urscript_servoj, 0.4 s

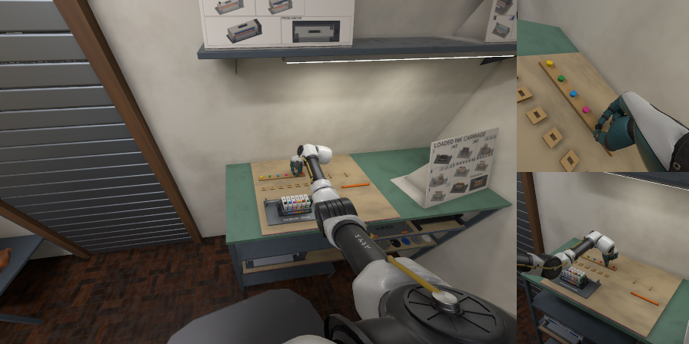R joints 46 22 47 33 -58 -29, 639 -415 33, 4 1 -100, 98 17 4, 3, tips 15 32 124, 16 57 124, 6 44 71, -10 40 63, -21 39 56. Torso joints 398. Base. Camera 76 -30 665, 69 -22 -69, -31 -95 0
servoj([0.7968, 0.3783, 0.8171, 0.5742, -1.0179, -0.5071])
rq_move(247)
set_thumb([0.015, 0.032, 0.124])
set_index([0.016, 0.057, 0.124])
set_middle([0.006, 0.044, 0.071])
set_ring([-0.010, 0.040, 0.063])
set_little([-0.021, 0.039, 0.056])
set_torso([0.398])
set_base([0.000, 0.000, 0.0000])

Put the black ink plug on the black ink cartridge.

servoj([0.7984, 0.3787, 0.8220, 0.5737, -1.0225, -0.5051])
rq_move(255)
set_thumb([0.016, 0.045, 0.121])
set_index([0.017, 0.050, 0.122])
set_middle([0.006, 0.044, 0.066])
set_ring([-0.010, 0.040, 0.059])
set_little([-0.021, 0.040, 0.053])
set_base([0.000, 0.000, 0.0003])
